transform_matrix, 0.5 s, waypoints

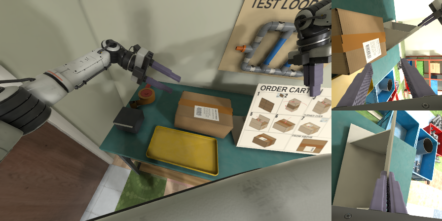R 321 -637 1060, -56 -26 -79, -82 31 48, 3. L 499 -139 1056, -40 -81 -42, -19 -38 91, 60. Base. Head -14 50. Camera 145 -19 1337, 62 -16 -77, -24 -97 0
right matrix: -0.116 -0.820 -0.560 0.321 -0.914 0.309 -0.263 -0.637 0.389 0.482 -0.785 1.060; gripper: 0.003
left matrix: 0.897 -0.191 -0.398 0.499 -0.441 -0.378 -0.814 -0.139 0.005 0.906 -0.424 1.056; gripper: 0.060
base: 0.000 0.000 0.000
head: -0.245 0.874

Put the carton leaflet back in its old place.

right matrix: -0.114 -0.818 -0.564 0.321 -0.915 0.308 -0.261 -0.637 0.387 0.486 -0.783 1.048; gripper: 0.000
left matrix: 0.897 -0.191 -0.398 0.499 -0.441 -0.378 -0.814 -0.139 0.005 0.906 -0.423 1.056
